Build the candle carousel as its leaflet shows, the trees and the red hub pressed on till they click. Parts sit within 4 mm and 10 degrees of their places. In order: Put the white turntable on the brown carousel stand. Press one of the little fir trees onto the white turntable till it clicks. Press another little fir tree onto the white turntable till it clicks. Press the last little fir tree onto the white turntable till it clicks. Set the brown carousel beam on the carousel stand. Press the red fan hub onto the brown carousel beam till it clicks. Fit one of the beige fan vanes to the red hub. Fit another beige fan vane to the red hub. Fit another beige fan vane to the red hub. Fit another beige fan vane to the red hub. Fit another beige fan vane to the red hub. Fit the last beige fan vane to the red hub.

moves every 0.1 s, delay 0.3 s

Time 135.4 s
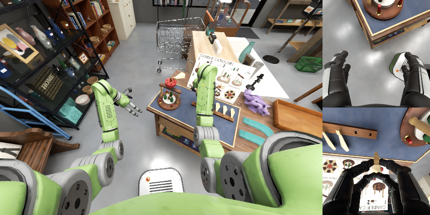C555 R563635388514588545405499531006t518490646i518512646m482505646r482494646e550618295 L452652358540589523555497417126t518574647i518426647m482426647r482574647e441636278

R461463512500491501500
R458468512501491501500
R455474512501491501500
R453480513502491501500
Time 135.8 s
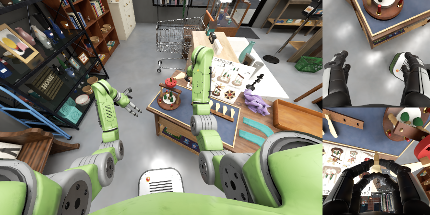C555 R548617394508588546402499518006t518490646i518512646m482505646r482494646e545606303 L452652358540589523555497417126t518574647i518426647m482426647r482574647e441636278

R456490511502491501500
R462501508502492501500
R473509505501494501500
R484514502501496501500
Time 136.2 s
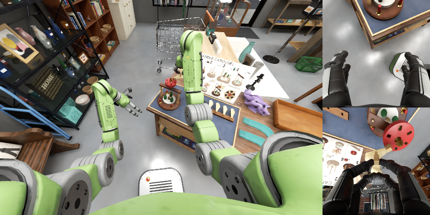C555 R528607400501588548400498505006t518490646i518512646m482505646r482494646e537599309 L452652358540589523555497417126t518574647i518426647m482426647r482574647e441636278

R493514500
R498511498
R501506498
R501503498
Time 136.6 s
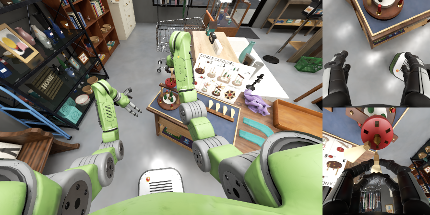C555 R518612402496587549400497497006t518490646i518512646m482505646r482494646e534601309 L452652358540589523555497417126t518574647i518426647m482426647r482574647e441636278

R501501499
hold
hold
hold
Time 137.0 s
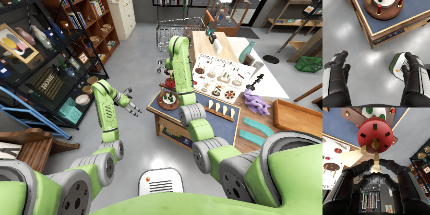C555 R517614402496587549400497497006t518490646i518512646m482505646r482494646e534603308 L452652358540589523555497417126t518574647i518426647m482426647r482574647e441636278

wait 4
R500500499499499499500
R500502499
R500503498
R501504498
R501504499
